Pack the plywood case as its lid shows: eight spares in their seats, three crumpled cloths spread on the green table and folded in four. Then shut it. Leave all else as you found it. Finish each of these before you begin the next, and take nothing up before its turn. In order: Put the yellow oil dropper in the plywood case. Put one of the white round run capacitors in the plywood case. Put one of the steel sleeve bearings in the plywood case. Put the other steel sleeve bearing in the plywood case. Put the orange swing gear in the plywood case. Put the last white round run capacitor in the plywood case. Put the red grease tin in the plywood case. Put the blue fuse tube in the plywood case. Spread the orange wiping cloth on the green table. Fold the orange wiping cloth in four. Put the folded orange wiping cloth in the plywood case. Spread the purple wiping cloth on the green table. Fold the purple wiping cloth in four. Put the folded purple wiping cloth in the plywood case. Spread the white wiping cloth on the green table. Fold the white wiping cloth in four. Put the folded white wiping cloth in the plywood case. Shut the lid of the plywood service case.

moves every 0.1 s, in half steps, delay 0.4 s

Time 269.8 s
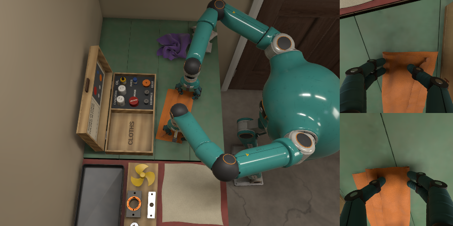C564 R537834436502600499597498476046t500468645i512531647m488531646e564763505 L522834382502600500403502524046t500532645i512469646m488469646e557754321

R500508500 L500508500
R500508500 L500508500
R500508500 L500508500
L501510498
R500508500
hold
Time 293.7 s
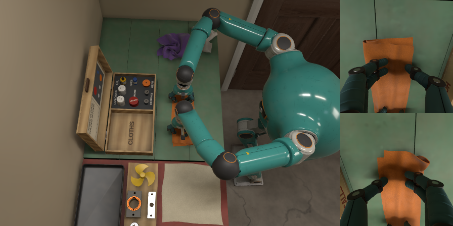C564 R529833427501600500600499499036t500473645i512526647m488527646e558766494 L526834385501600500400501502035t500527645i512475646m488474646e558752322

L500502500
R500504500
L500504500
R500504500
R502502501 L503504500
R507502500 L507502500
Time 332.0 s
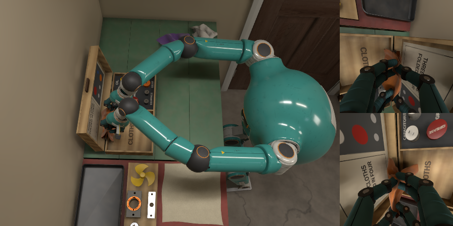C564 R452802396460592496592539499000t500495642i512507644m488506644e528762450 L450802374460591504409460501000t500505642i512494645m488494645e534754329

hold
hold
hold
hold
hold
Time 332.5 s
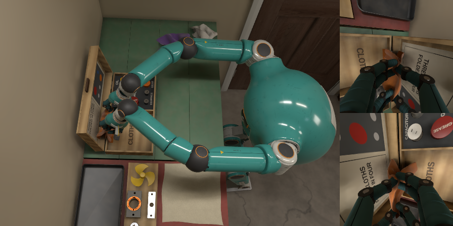C564 R451803397460591496592540498000t500495642i512506644m488506644e528762450 L449803374459591504409459501000t500505642i512494645m488494645e534754329

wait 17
R506508499 L504508501
R511516498 L510516500
R520522499 L518522498
R527520500 L527520500
R532518500 L534518500
R533516499 L536516498
R533518499500500497500 L533518499501500496500
R533520499499500494500 L532520500500500493500
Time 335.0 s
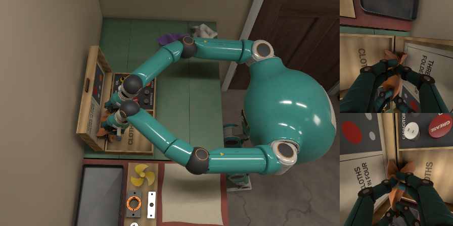C564 R455806396460591496592540498000t500495642i512506644m488506644e528764454 L452806374459591504409459501000t500505642i512494645m488494645e535754325

R533520499500500493500 L532522500500500493500e505496486
R532522500500500493500 L531522497500500493500
R530524499500500493500 L530522499500500493500
R527524500500500490500e500506507 L529524501500500493500
R526524498500500490500e501506508 L527526500500500490500
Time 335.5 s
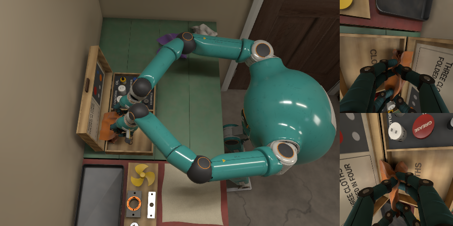C564 R464811396462592496592538498000t500495642i512506644m488506644e528766460 L461811374462592504408462501000t500505642i512494645m488494645e536754318

R526526498500500490500e501508508 L526528498500500490500
R524528500501500488500 L526528498499500487500
R524528500499500487500 L524528500499500487500
R523530499500500486500 L522528501500500486500
R522530501500500486500 L520530499500500486500
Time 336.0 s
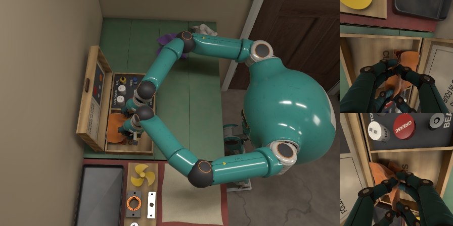C564 R471817396469595496595531498000t500495642i512507644m488506644e528768463 L469818374468595504405468501000t500505642i512494645m488494645e537755316

R520532499499500484500 L520532499499500484500
R517532500499500484500 L517532500499500484500
R513528499500500486500 L512528501500500486500
R508520499500498490500 L508520499500500490500
R506510499499500494500 L506510499
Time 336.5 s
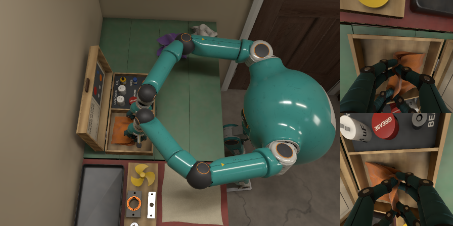C564 R478825396480598496598520498000t500495642i512507644m488506644e527773462 L476826373480598504402480501000t500505642i512494645m488494645e536759316

hold
R500502500 L500500500501500498500
hold
L499500502500500500500
hold
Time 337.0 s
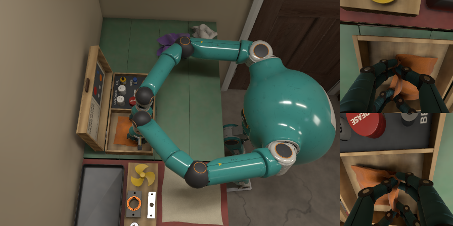C564 R481830396490599495599510498000t500495642i512507644m488506644e527775461 L478831373489599504401489501000t500505642i512494645m488494645e535762317

hold
hold
hold
hold
hold
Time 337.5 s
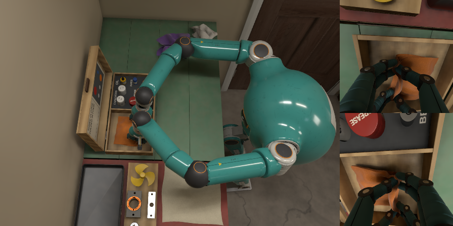C564 R481830396490599495599510498000t500495642i512507644m488506644e527775461 L478831374489599504401489501000t500505642i512494645m488494645e535762318

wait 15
Rt500522486i500481490m500483491 Lt500478487i500519490m500520490
Rt500519489i500483492m500485493 Lt500481489i500517491m500517491
R500502500501500498500t500513493i500488495m500490496 L501500498t500486493i500512494m500512494
Rt500501500i500499499m500501500 Lt500499500i500500499m500501499
Rt500491503i500507501m500507502 L500500500500500497500t500509503i500492501m500493501
R503500500t500489503i500509501m500509502 Lt500511504i500491502m500491502
R503500500498498499500t500486503i500510502m500511502 L502500501t500514503i500489502m500490501
Rt500491501m500506501 Lt500507501i500494501m500494501
R500498500501500498500m500505501 Lt500504500i500496500m500495500
Rt500499500i500502500m500502500 Li500498500
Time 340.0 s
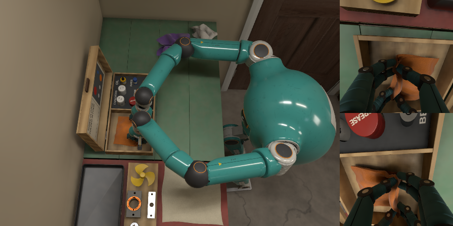C564 R481831396490599496600510498006t500488644i512512645m488512645e527775461 L478831374491599504400490501006t500512645i512488646m488489646e534762318

R500500500
hold
hold
hold
R503490500t500499500i500501500m500501500 L503490500t500501500i500499500m500499500
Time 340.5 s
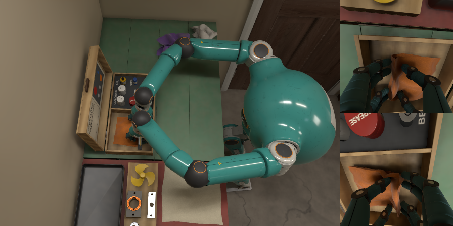C564 R481831396491600496600509499022t500480645i512519647m488519646e527775461 L479831374491599504400491501022t500520646i512481647m488481647e535762318

R504478501t500498500i500502500m500502500 L506478499t500503500i500498500m500498500
R510468500498500499500 L511468498i500498500
R514466500t500498500i500502500m500502500 L514464498i500498500m500498500
R515464503 L517464497i500498500
R517462504 L517464497
R517464504i500501500e504476512 L517464497
R516464509t500499500i500501500m500501500e504474512 L515464496t500501500m500499500
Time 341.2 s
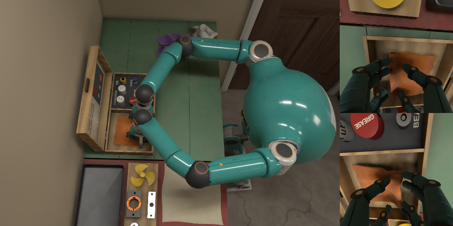C564 R483825396492600495600508499026t500478646i512521647m488521646e527773462 L481825373490599504400490501026t500523646i512479647m488479647e536759316

R514464512 L515464493500500497500
R512462514 L510462492
R512464514 L513464492
R512464511500500500500i500501500m500501500 L512464494500500500500i500499500
R509470509 L509470494
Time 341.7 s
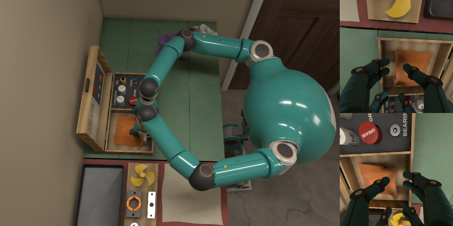C564 R487815398492600495600508499028t500477646i512522647m488522647e528767465 L485815372491600504400491501028t500523646i512478647m488478647e538753313

R506480509 L505480496
R504490505 L504490498
hold
hold
hold
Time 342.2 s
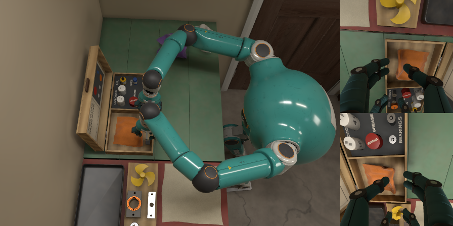C564 R490807401491600495600508499030t500476646i512523647m488523647e529763468 L488807371491600504400491501029t500524646i512477647m488477647e540750311

R505496521501500498500t500499500i500501500m500501500 L503496495498502499500t500501500i500499500m500499500e503492500
R511490544502502497500t500497500i500502500m500502500 L507490490500504497500t500503500i500498500m500498500e505488496
R514484566501502496500 L512486486498504496500
R517482576502502494500t500497500i500503500m500502500 L515484482496504495500t500503500i500497500m500497500
R520480583503502495500i500502500m500502500e524488563 L517482480497506493500i500498500
R519480584505502493500t500498500i500502500m500503500e530484565 L517482480497506493500t500502500i500497500m500497500
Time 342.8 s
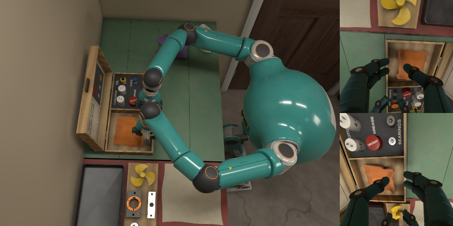C564 R491806404492600496600508498030t500476646i512523647m488524647e530762472 L488806370492600503400492502030t500524646i512477647m488477647e541748310

R519482584503504492500m500502500 L518484478496506495500
R519484584503504492500t500498500i500502500m500502500 L520486475496506495500t500502500m500498500
R518488586503502495500 L518488474499508494500
R517494588502502497500 L517490475498508496500
R514500588501502498500 L516492477498506499500
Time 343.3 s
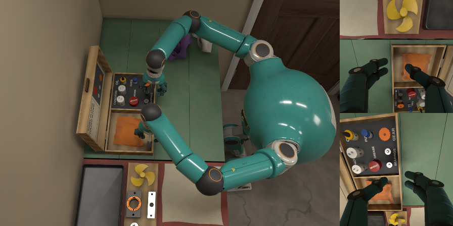C564 R496801425497600498600503496037t500472646i512527647m488527647e537760489 L493801365497600501400497507037t500528646i512473647m488473647e543746307

R511504589m500501500 L513494478500506500500i500499500m500499500
R509506587501504498500e548496553 L514496476500506500500
R509508587 L514496476498506499500
R511508589500502500500 L516494474498508499500
R511508589500502500500t500499500i500501500 L516496474500508500500t500501500
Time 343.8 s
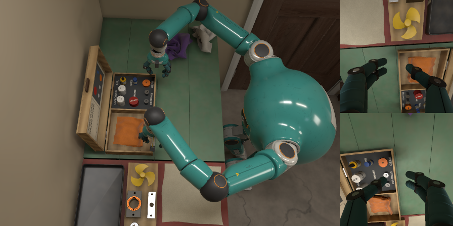C564 R500799449500600500600500494040t500471646i512528647m488528647e547760506 L498799358499600500401499513040t500529646i512472647m488472647e546745301

R511508589500504500500 L516498474500506500500
R509508587t500499500m500501500 L514498473501506498500i500499500m500499500
R509508587503502500500 L514496476501506498500
R511510589503502500500 L513496478500506500500
R511512589500504500500 L512498479500508500500
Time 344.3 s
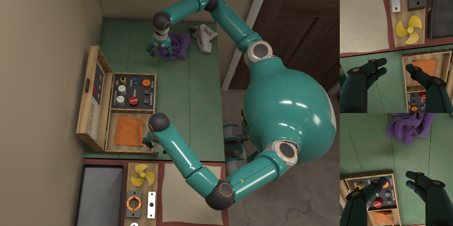C564 R503801472500600499600500492041t500470646i512529647m488529647e561760518 L502798352499600500402500519041t500530646i512471647m488471647e550745295

R509516587500504500500t500499500i500501500 L512498479500508500500t500501500
R509524585 L514498473498508499500
R506532582501504498500 L516498467498508499500
R506540578 L516498470500510500500
R505546572501504498500 L513498475500510500500
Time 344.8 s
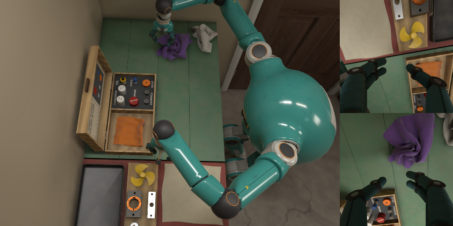C564 R505804496500600499599500489043t500470646i512529647m488530647e573759525 L505797345500600500403500526043t500530646i512471647m488470647e554745289

R505540559 L507500483500508500500
R502528543501502498500 L505500489500506500500
R499514522
hold
R500500500
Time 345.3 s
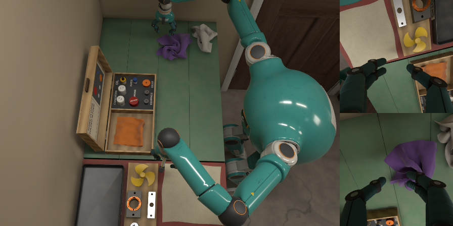C564 R507814516501600500599498485044t500469646i512530647m488530647e580760528 L509796338500600500406500534043t500531646i512471647m488470647e559746283

hold
R500502500
R500510500
R498520499t500501500
R497530500500498500500
R494538501500496500500i500499500
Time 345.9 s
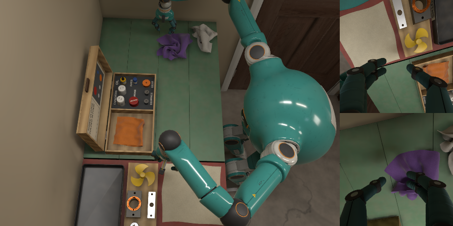C564 R507816520502600500599498485044t500469646i512530647m488530647e580761528 L510796337500600500406500535043t500531646i512471647m488470647e560746283

R494540501500496500500
R496538502e497500498
R499538502500498500500
R497536500
R500532500
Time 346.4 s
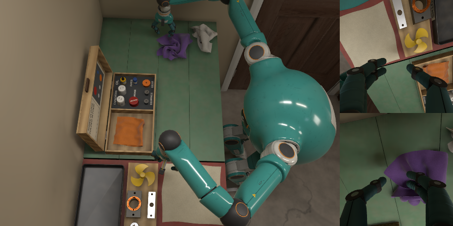C564 R506825520502600500599498487043t500470646i512529647m488530647e579763528 L510796337500600500406500535043t500531646i512471647m488470647e560746283

R500524500
hold
hold
R500500500
hold
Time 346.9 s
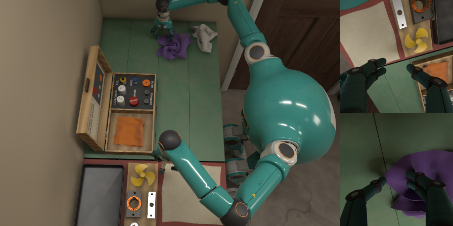C564 R505833520502600500599498488043t500470646i512529647m488530647e577764528 L510796337500600500406500535043t500531646i512471647m488470647e560746283

hold
R500504500
R500506500
R500508500
R500508500
R502510501
Rm500499500
hold
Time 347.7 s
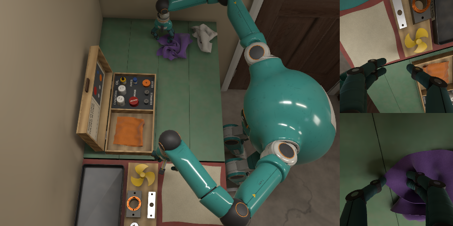C564 R505834520502600500599498488042t500470646i512529647m488530647e577764528 L510796337500600500406500535043t500531646i512471647m488470647e560746283

R500508500i500499500
Rt500506499i500495499m500495499
Rt500512497i500490498m500491498
Rt500516496i500487497m500488497
Rt500514496i500488497m500489497
Rt500507499i500493499m500493499
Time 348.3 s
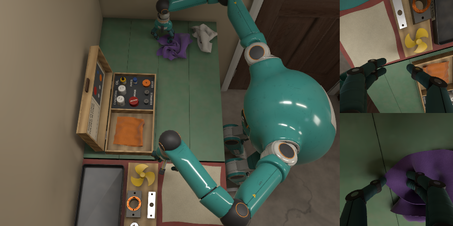C564 R505835520501600500599499488041t500471645i512528647m488529647e577764528 L510796337500600500406500535043t500531646i512471647m488470647e560746283

R500504500t500501501m500497501
R500506500t500497503i500500502m500500502
Ri500501502m500501502
Rt500496502
hold
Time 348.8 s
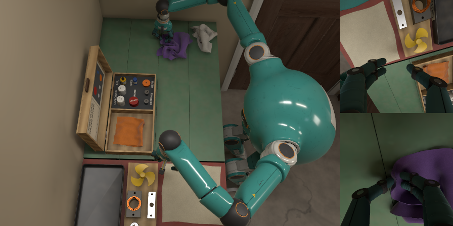C564 R505835520502600500599498488011t500487642i512514644m488516644e577764528 L510796337500600500406500535043t500531646i512471647m488470647e560746283

Rt500495502i500504501m500503501
Rt500492502i500507501m500506501
R500508500t500490503i500509502m500508502
Rt500490503i500509502m500508502
Rt500490503i500508502m500507502
R500508500t500490502i500507501m500507502
Rt500491502i500506501
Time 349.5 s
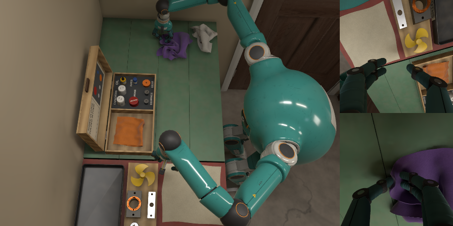C564 R505835520502600500599498488016t500484643i512517645m488517645e577764528 L510796337500600500406500535043t500531646i512471647m488470647e560746283

Rt500494502i500503501m500503501
R502508501t500502500i500497500m500499500
Rt500511497i500491498m500492498
Rt500518494i500486496m500487496
Rt500520492i500484495m500484495
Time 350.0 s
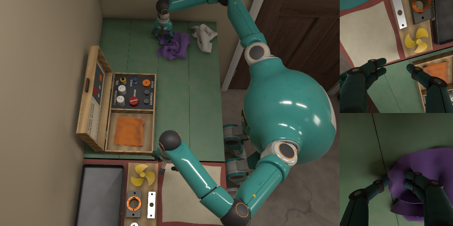C564 R505835520501600500599499488032t500475645i512525647m488523646e577764528 L510796337500600500406500535043t500531646i512471647m488470647e560746283

Ri500488496m500488496
Rt500504500i500495500m500495500
R500504500t500497504i500500502m500500502
R500506500t500495504i500502502m500502502
R500508500t500495503m500502502
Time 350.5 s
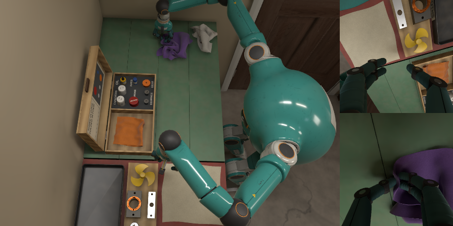C564 R506836520502600500599498488000t500495638i512509642m488509642e577764528 L510796337500600500406500535043t500531646i512471647m488470647e560746283

Rt500496502i500503502
Rt500495503i500504502m500504502
Rt500491504i500507503m500507503
Rt500489504i500509503m500509503
Rt500489503i500509503m500510503
R500510500t500489503i500509502m500509503
R500508500t500489503i500509502m500509503
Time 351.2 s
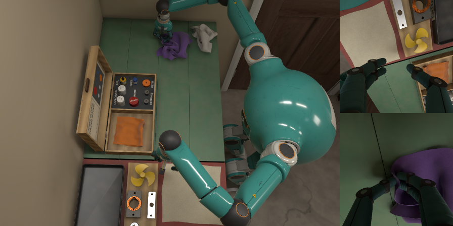C564 R505835520502600500599498488001t500491642i512509644m488509644e577764528 L510796337500600500406500535043t500531646i512471647m488470647e560746283

Rt500490503i500508502m500508502
R502510501t500495502i500503501m500504501
R502510501t500505499i500495499m500497499
Rt500513496i500489497m500489497
R502508501t500520491i500483494m500484494
